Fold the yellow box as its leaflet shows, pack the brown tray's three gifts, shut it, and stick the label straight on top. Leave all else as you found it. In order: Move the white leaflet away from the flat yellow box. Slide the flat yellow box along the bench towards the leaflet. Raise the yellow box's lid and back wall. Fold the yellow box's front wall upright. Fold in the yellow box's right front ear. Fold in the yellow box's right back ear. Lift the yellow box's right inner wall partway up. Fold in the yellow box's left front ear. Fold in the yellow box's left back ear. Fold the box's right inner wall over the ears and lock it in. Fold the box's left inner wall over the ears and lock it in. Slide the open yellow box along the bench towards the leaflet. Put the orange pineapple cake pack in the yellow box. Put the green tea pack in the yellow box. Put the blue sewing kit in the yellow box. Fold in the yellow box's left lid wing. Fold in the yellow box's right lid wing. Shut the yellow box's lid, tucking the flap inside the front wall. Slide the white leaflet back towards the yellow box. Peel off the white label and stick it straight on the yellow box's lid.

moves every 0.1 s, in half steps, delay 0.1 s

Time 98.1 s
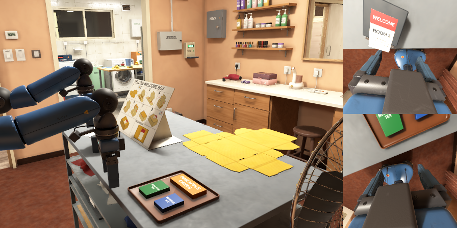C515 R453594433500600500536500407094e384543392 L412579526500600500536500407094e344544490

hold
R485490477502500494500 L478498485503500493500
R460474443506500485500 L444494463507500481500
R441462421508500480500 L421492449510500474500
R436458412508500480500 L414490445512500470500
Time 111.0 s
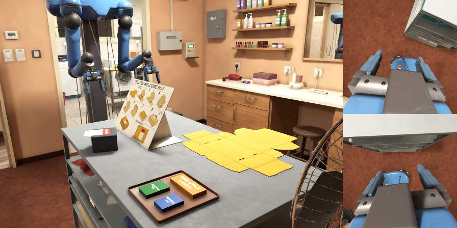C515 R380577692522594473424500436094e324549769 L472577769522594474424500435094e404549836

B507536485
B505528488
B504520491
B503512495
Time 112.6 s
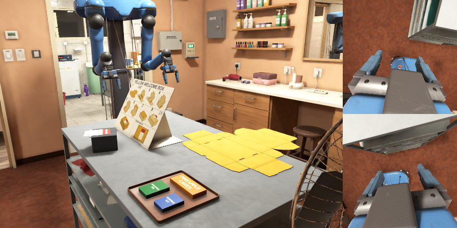C515 R401577710517594470413500450094e358549795 L505576770517594471413500450094e448549848

B513557464
B513560462
B513562461
B514564460
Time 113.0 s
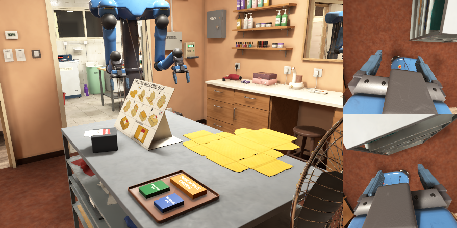C515 R416577720513594468407500462094e387549811 L527577766513594468408500462094e483549850

B514564459
B514564459
B514564459
B514563460
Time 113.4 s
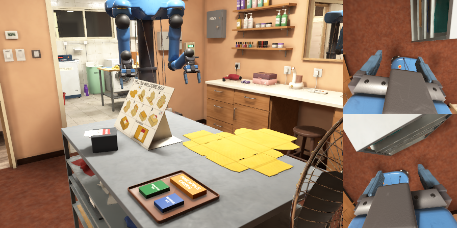C515 R431577728509594467403500474094e413549821 L547577759509594467404500474094e514549848

B514562461
B513560463
B512557464
B511554466
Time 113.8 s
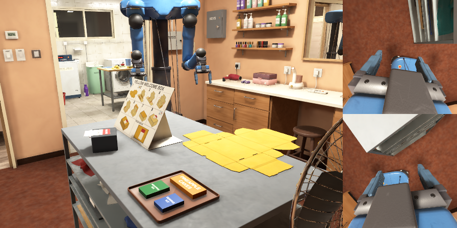C515 R444577733505594466401500484094e433549827 L563577752505594466401500484094e536549844

B511550468
B510546471
B508541474
B507536477
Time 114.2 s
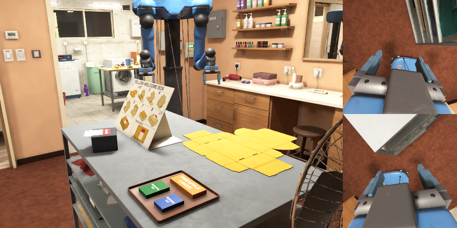C515 R457577736502594466400500494094e456549831 L576577743502594466400500493094e560549838

B506531480
B505526484
B504521487
B503514491
